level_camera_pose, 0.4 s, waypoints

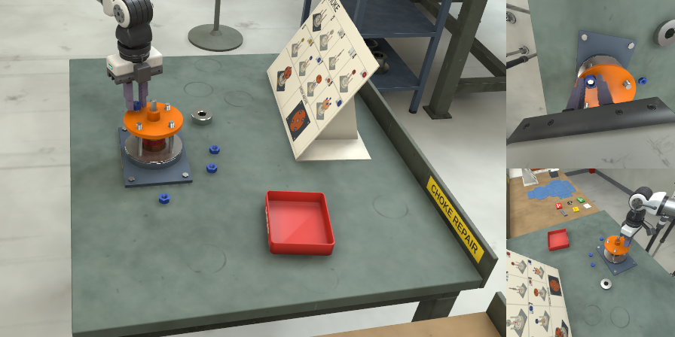R -191 769 1165, 0 100 0, 81 0 58, 21. Base. Camera 896, 6 62 78, 100 -10 0
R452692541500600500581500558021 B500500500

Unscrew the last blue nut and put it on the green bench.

R452692541500600499499501600000
